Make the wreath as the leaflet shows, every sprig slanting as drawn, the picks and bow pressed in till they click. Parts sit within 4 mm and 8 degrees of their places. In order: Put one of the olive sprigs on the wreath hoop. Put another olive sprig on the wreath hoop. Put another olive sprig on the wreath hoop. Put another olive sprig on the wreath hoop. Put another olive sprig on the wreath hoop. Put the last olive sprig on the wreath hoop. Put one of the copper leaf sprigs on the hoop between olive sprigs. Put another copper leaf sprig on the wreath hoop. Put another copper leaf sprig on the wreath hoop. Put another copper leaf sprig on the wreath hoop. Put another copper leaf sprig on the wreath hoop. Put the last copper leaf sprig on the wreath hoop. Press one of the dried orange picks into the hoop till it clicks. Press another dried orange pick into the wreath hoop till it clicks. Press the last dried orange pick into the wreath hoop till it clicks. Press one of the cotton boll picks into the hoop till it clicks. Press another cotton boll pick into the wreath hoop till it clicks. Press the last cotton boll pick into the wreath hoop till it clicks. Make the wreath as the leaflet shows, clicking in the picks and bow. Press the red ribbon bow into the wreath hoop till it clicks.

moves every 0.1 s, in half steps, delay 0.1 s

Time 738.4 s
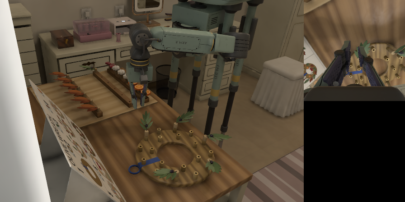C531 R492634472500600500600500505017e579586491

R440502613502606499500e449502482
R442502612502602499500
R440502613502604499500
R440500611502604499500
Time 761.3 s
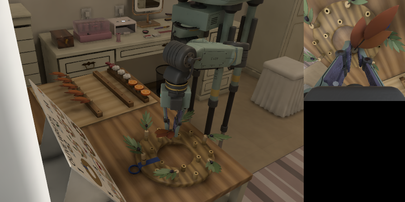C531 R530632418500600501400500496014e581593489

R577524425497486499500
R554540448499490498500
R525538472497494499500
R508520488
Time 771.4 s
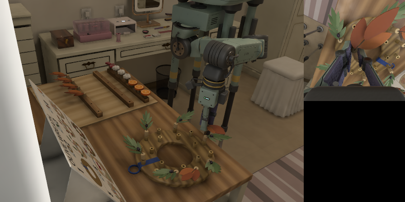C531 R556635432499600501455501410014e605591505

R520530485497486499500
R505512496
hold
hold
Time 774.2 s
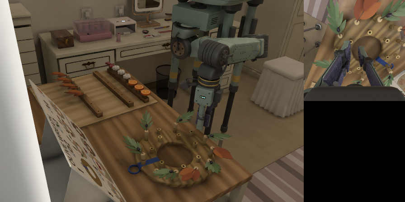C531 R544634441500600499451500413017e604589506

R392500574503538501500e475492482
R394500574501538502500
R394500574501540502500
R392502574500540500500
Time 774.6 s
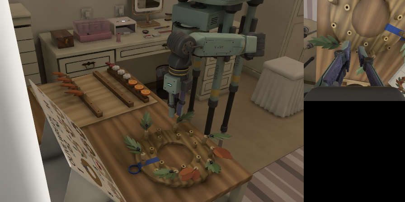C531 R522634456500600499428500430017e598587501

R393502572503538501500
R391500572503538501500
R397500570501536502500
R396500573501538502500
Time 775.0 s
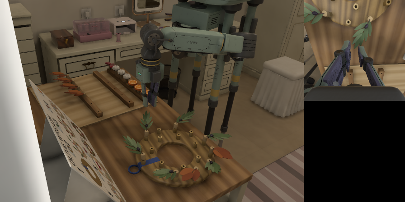C531 R499634471500600500412500452017e586586494

R394500574500538500500
R393500572500538500500
R395500571501538502500
R393500572501538502500
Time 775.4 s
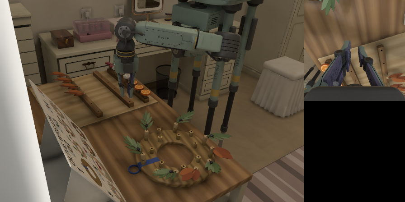C531 R477634487500600500402500479017e566585487

R395500571501536502500e395492487
R397500570501538502500e392492494
R398500572501538502500
R397504570500536500500
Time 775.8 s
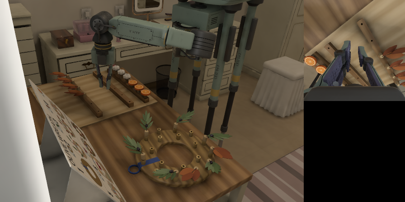C531 R452634504500600500400500510017e543584486

R395508571500538500500
R409520563501534502500
R438536543501526502500
R464534523501518502500
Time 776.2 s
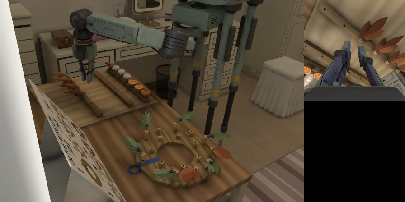C531 R436638515501600500405501530017e521586489

R488518507
R498504501
hold
hold
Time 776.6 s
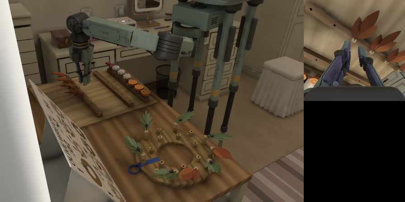C531 R435640516500600500406500534017e520588489

R502534499500500500507
R504566500
R504572498
R500552500
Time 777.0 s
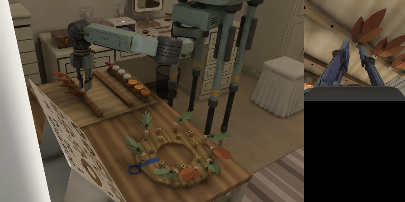C531 R435650516501600500406501534024e520592487

R500532500
R500518500
hold
R500502500
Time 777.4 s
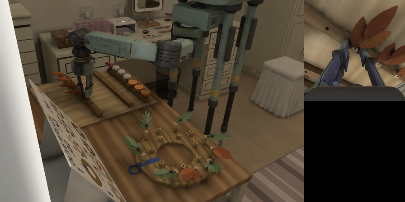C531 R435655516500600500406500534024e520595486

R500500500
hold
R500500500500500500476
hold
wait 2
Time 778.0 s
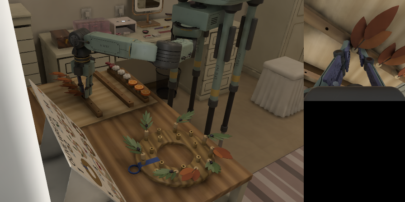C531 R435655516500600500406500534015e520595486

hold
hold
R500496500
R500478500
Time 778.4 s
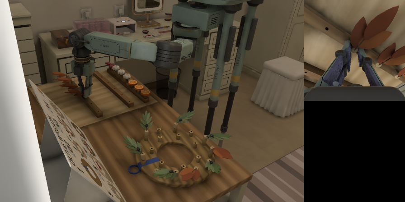C531 R435655516500600500406500534014e520595486

R500456500
R500432500
R506418498500498500500
R528416484500486500500
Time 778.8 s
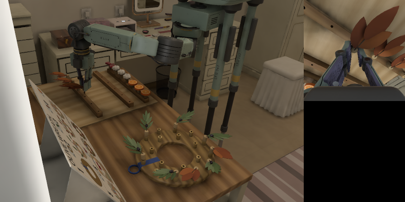C531 R435642516500600500406500533014e521589488

R558432468500470500500
R586456452500448500500
R608480443500432500500
R615496438502424499500
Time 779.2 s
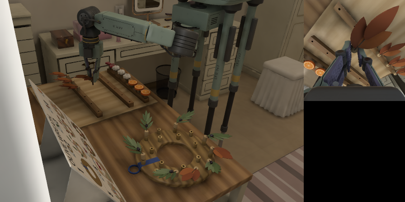C531 R452632507499600499400499500014e540582487

R619500436501422497500e624508497
R619502436501422497500e623516504
R617502437501424497500
R616502435502422499500
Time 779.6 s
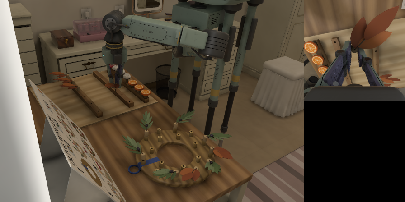C531 R477632494500600500416500446014e566583488

R615500438500422500500
R617500437499422498500
R619500436499422498500
R618500435501422497500
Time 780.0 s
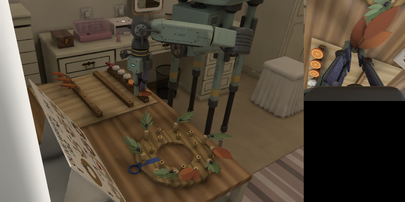C531 R501632480499600500459500409014e590582498

R614502436499424498500
R615502438499424498500
R619502436500422500500
R617506437500424500500
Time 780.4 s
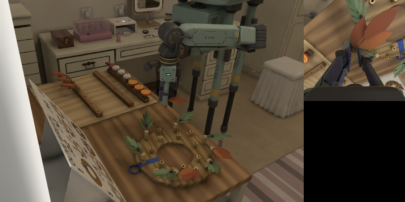C531 R526632467499600500514500401014e605581510

R611514439499426498500
R581530456499438498500e530522520
R549542471499454498500e523538504
R523532486499476498500e513528499
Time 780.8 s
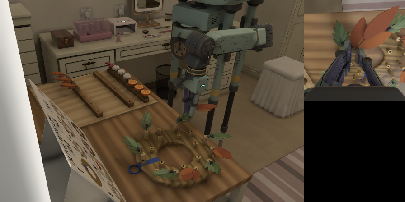C531 R544638457499600501557501418014e612586515

hold
hold
R498500501500500500500
hold
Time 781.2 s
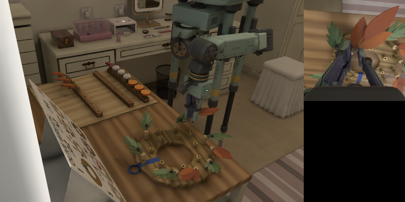C531 R545639456500600500560500420014e613587515

R498504501
R500522500
R500540500
R500544500
R500534500
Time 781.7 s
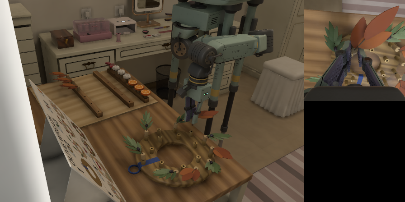C531 R545645456500600501560500420014e613590515

R500524500
R500516500
R500514500
R500516500
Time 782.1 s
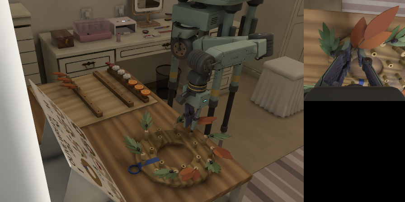C531 R545650456500600500560500420014e614592514

R500520500
R500524500
R500516500
hold
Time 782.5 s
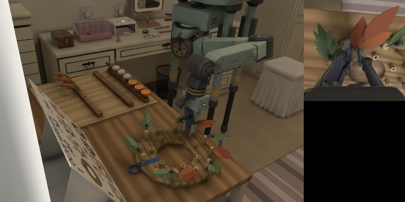C531 R545654456500600500560500420014e614593514

hold
R500502500500498500510
R500502500500498500503
R500490500
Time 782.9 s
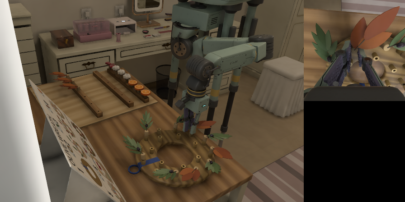C531 R545654456500600500561500420017e614593514

R500470500
R502440499
R502410499
R480408510500508500500
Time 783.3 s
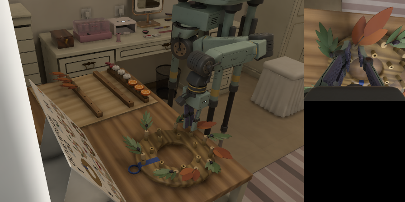C531 R545645456500600500561500420017e613588515

R445438533500520500500
R413472553500536500500
R396492562500554500500
R391498566500566500500
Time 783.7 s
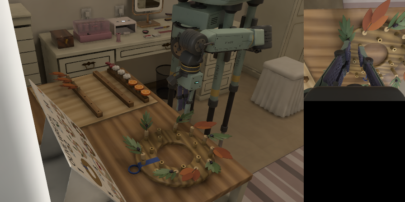C531 R532634464500600500545500410017e607584511

R386500570502572499500
R386500570502570499500
R386502570503570501500
R387500568501570502500
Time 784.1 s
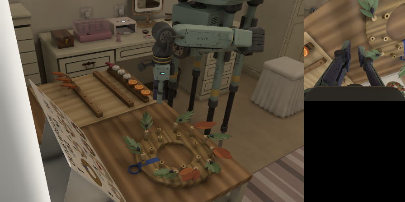C531 R509634479501600500495500400017e593584499

R387500568501570502500
R387500568501570502500
R386502570501570502500
R387500568500570500500
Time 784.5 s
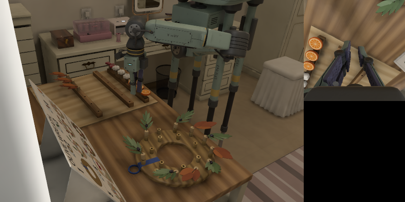C531 R485634493500600500447500415017e571585489

R386500570500570500500
R389500567501568502500
R389500567501568502500
R387500568501570502500
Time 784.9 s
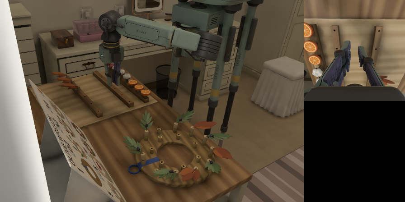C531 R461634508501600500412501453017e544586485

R387500568501570502500
R389504567501568502500
R387508568501570502500
R403520559499562503500
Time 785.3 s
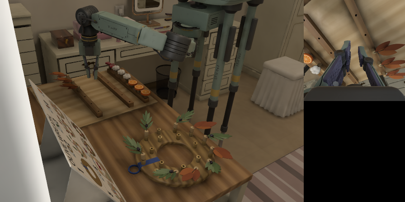C531 R438634523501600500400501502017e516589490

R432534541499550503500
R463534521499532503500
R485520506501514502500
hold
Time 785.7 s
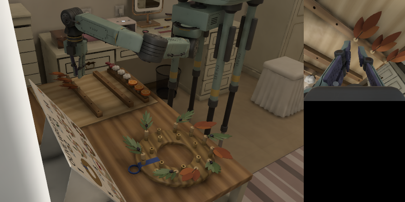C531 R425640531501600500406501533017e506593493

hold
hold
R501534497500500500507
R502566499
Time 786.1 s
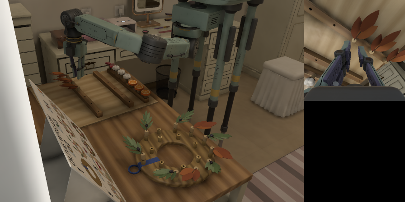C531 R425641530500600500406500534017e506594493

R502572499
R502552499
R502530499
R500520500
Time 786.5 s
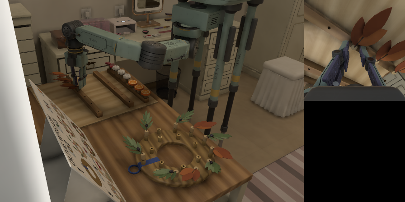C531 R425654530500600500406500534024e506599491

hold
hold
hold
R500500500500500500476
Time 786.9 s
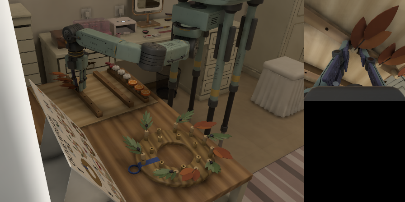C531 R425655530500600500406500534024e506600491

hold
hold
hold
hold
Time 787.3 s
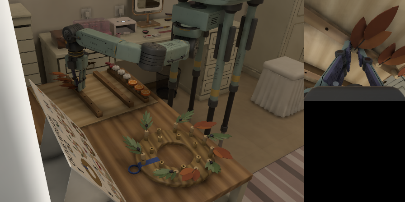C531 R425655530500600500406500534014e506600491

hold
R500488500
R500468500
R500442500
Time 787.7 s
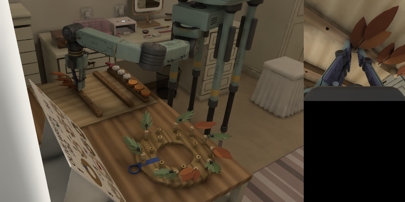C531 R425653530500600500406500534014e506599491

R500422500
R511418491500490500500
R530426477500474500500
R552446457500450500500
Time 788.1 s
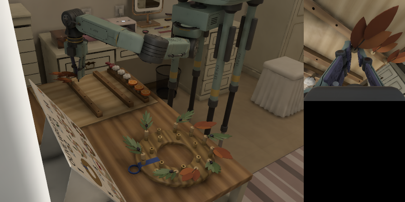C531 R428636528500600500403500525014e510590492

R572470443500424500500
R585486433500406500500
R588496430502402499500
R586500430502402499500
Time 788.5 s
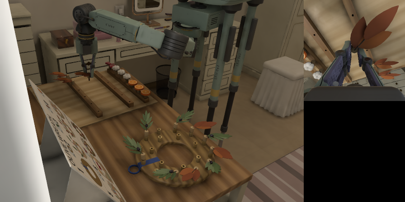C531 R444632515499600500407499464014e530585487

R586502430501400497500
R587500432499402498500
R588500430499400498500e599502499
R589500431500402500500e596510502
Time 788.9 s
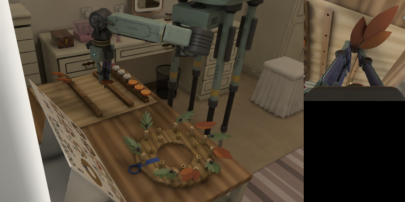C531 R463632500500600500454499411014e552582486

R588502430502402499500
R590500429499400498500
R587498432499402498500e582502521
R586500430500402500500e578514518
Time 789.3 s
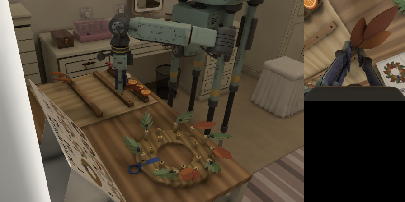C531 R482632485500600500525500403014e571582490

R586502430500404500500e571502525
R588500430499400498500
R587500432499402498500e560496532
R586504430500402500500e555514523
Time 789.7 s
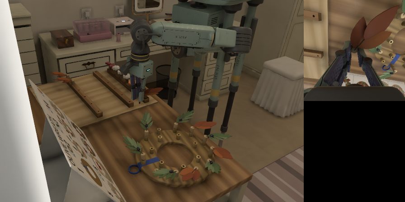C531 R500632471500600500582500443014e586582496

R588512430500402500500e552518522
R572524445499414498500e537504522
R548538463499430498500
R524536479497452499500
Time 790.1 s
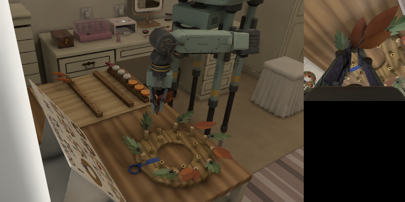C531 R515637459500600501600500503014e594584500

R510518492
R502504499500496500500
hold
R498500501500500500500
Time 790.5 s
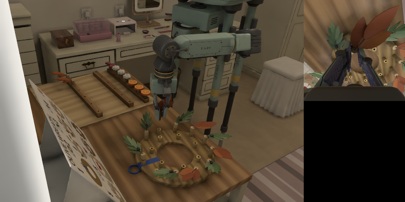C531 R516639458500600500599500512014e595584501

hold
hold
R500522500
R500542500
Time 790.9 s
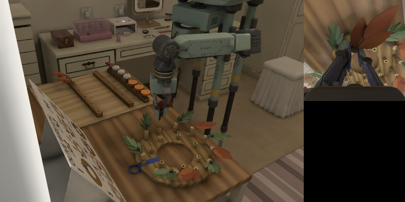C531 R516641458500600500599500512014e595585500

R500546500
R500536500
R500522500
R500516500
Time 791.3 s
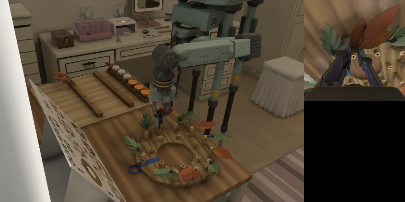C531 R516649458500600500599500512014e596588499

R500516500
R500518500
R500520500
R501522502
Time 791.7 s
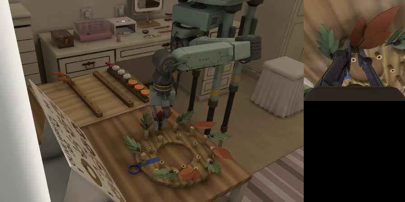C531 R516652458500600500599500512014e596590499

R501516502
hold
R500502500
hold
R500502500500500500510
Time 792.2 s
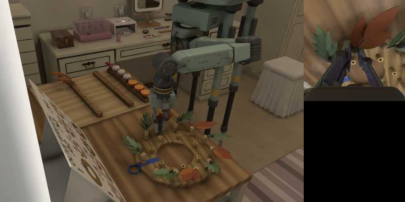C531 R516654458500600500599500512014e596590499

R500502500500500500503
R500498500
R500480500
R500456500
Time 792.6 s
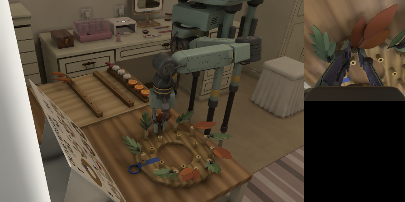C531 R516653458500600500599500512017e596590499

R500424500
R495404504500502500500
R469420525500518500500
R441454550502538499500
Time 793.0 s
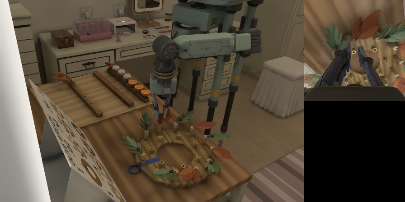C531 R514636460499600499600501507017e594582501

R420486567502566499500
R408496576500586500500
R404500582500598500500
R406500582500598500500
